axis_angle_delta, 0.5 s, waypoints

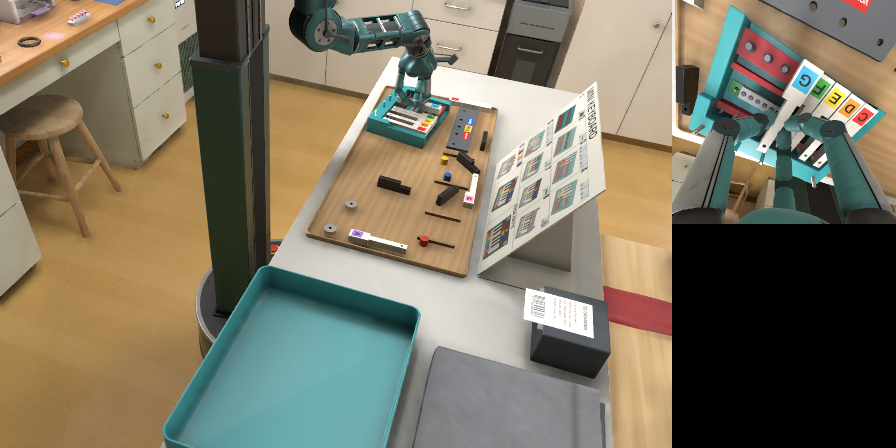R 300 235 848, 6 5 -100, -27 -96 -6, 8, tips 0 -19 153, 8 4 149, -8 4 149. Base. Camera 278 -1152 1575, -9 75 -65, 98 17 7

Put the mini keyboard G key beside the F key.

position: 0.0 0.0 -0.9; rotation: 0.84 -0.51 -0.19 0.1; gripper: 0.0; thumb: 0.0 1.7 -0.8; index: -1.0 -0.6 -0.7; middle: 1.0 -0.6 -0.6
base: 0.0 0.0 0.0
